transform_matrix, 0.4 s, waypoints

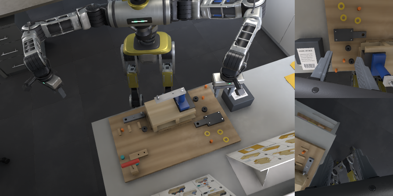R 430 -367 303, 0 0 -100, -50 -87 0, 44. L 443 357 275, 1 0 -100, 7 -100 0, 45. Base. Camera 980 135 1109, -53 -10 -84, -3 99 -10
right matrix: 0.868 -0.497 0.002 0.430 -0.497 -0.868 -0.002 -0.367 0.003 0.001 -1.000 0.303; gripper: 0.044
left matrix: 0.997 0.073 0.006 0.443 0.073 -0.997 -0.003 0.357 0.006 0.003 -1.000 0.275; gripper: 0.045
base: 0.000 0.000 0.000

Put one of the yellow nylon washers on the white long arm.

right matrix: 0.868 -0.497 0.002 0.430 -0.497 -0.868 -0.002 -0.367 0.003 0.000 -1.000 0.303
left matrix: 0.942 -0.337 0.003 0.495 -0.337 -0.942 -0.001 0.326 0.003 0.000 -1.000 0.124; gripper: 0.042
